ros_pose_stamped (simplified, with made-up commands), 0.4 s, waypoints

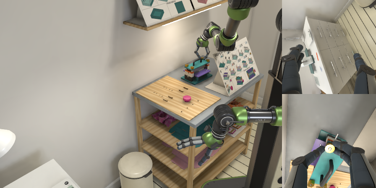R 66 -796 133, -3 3 -100, -89 46 4, 19, tips 0 -19 144, 12 17 146, -12 18 147. L 416 190 139, 76 -7 -64, -64 6 -76, 126, tips 0 75 145, 12 -74 147, -12 -74 147. Base. Camera 676 1038 996, -6 -85 -52, -99 10 -6
right_pose: {position: {x: 0.0661, y: -0.7963, z: 0.1332}, orientation: {x: 0.518, y: -0.855, z: -0.020, w: 0.008}}
right_gripper: {position: 0.0190}
right_thumb: {thumb_x: 0.0000, thumb_y: -0.0185, thumb_z: 0.1443}
right_index: {index_x: 0.0115, index_y: 0.0174, index_z: 0.1463}
right_middle: {middle_x: -0.0115, middle_y: 0.0179, middle_z: 0.1469}
left_pose: {position: {x: 0.4155, y: 0.1904, z: 0.1388}, orientation: {x: -0.612, y: 0.669, z: -0.310, w: 0.285}}
left_gripper: {position: 0.1261}
left_thumb: {thumb_x: 0.0000, thumb_y: 0.0752, thumb_z: 0.1454}
left_index: {index_x: 0.0115, index_y: -0.0740, index_z: 0.1466}
left_middle: {middle_x: -0.0115, middle_y: -0.0740, middle_z: 0.1466}
base: {forward: 0.0000, left: 0.0000, turn_left: 0.000}

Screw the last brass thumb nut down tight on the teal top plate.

right_pose: {position: {x: 0.0797, y: -0.7709, z: 0.1778}, orientation: {x: 0.516, y: -0.856, z: -0.019, w: 0.008}}
right_gripper: {position: 0.0384}
right_thumb: {thumb_x: 0.0000, thumb_y: -0.0276, thumb_z: 0.1453}
right_index: {index_x: 0.0115, index_y: 0.0281, index_z: 0.1464}
right_middle: {middle_x: -0.0115, middle_y: 0.0273, middle_z: 0.1469}
left_pose: {position: {x: 0.4155, y: 0.1906, z: 0.1387}, orientation: {x: -0.612, y: 0.669, z: -0.310, w: 0.286}}
left_index: {index_x: 0.0115, index_y: -0.0741, index_z: 0.1465}
left_middle: {middle_x: -0.0115, middle_y: -0.0741, middle_z: 0.1465}
base: {forward: -0.0002, left: -0.0001, turn_left: 0.000}
